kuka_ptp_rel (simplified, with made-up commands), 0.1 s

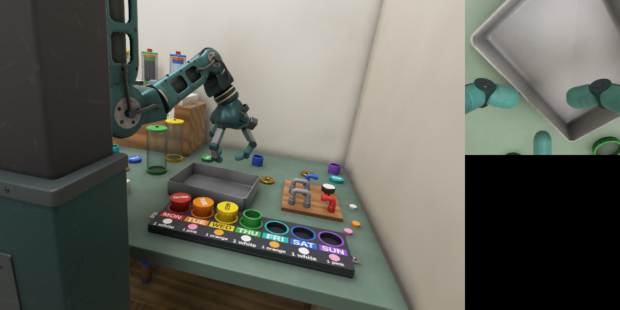R joints 21 -7 123 -29 -90 -134, 327 -146 77, 0 3 -100, -30 95 3, 50, tips 0 -33 138, 29 17 138, -29 17 138. Torso joints 785. Base. Camera -343 -299 317, 93 18 -31, 22 -97 9

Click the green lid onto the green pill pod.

PTP_REL {A1 -3.80, A2 3.20, A3 -3.86, A4 -0.98, A5 -0.75, A6 2.12}
GRIP(49.8)
